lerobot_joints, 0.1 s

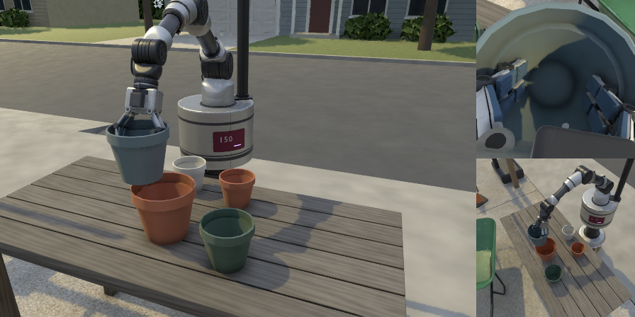R joints 38 46 69 0 41 0, 577 -432 271, 32 -25 -91, -62 -79 0, 94. Torso joints 22. Camera 1500 -553 626, -84 37 -39, 40 92 0
{"j1.pos": 38.3, "j2.pos": 45.6, "j3.pos": 68.7, "j4.pos": -0.1, "j5.pos": 41.5, "j6.pos": -0.3, "grip.pos": 78, "t1.pos": 21.9}

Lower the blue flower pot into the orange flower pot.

{"j1.pos": 35.0, "j2.pos": 43.8, "j3.pos": 72.2, "j4.pos": 0.8, "j5.pos": 40.0, "j6.pos": -0.9, "grip.pos": 99, "t1.pos": 22.0}
